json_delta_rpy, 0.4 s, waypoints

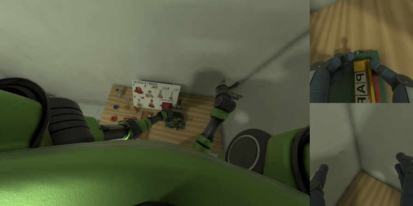R 511 -437 1188, 51 -72 -47, -82 -57 0, 126, tips 0 -75 146, 12 74 147, -12 74 147. L 311 -197 823, 16 -70 -69, -93 14 -35, 29, tips 0 24 145, 12 -21 146, -12 -22 147. Base. Head 9 68. Camera 89 7 1809, 37 6 -93, 15 -99 0

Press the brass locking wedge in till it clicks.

{"right": {"position": {"x": -0.2, "y": 0.3, "z": 0.1}, "rotation": {"roll": -0.1, "pitch": 0.0, "yaw": 0.0}}, "left": {"position": {"x": -11.4, "y": 2.4, "z": 16.3}, "rotation": {"roll": -2.1, "pitch": 0.2, "yaw": -0.5}, "thumb": {"thumb_x": 0.0, "thumb_y": 0.2, "thumb_z": 0.4}, "index": {"index_x": 0.0, "index_y": -0.7, "index_z": 0.5}, "middle": {"middle_x": 0.0, "middle_y": 0.2, "middle_z": 0.1}}}
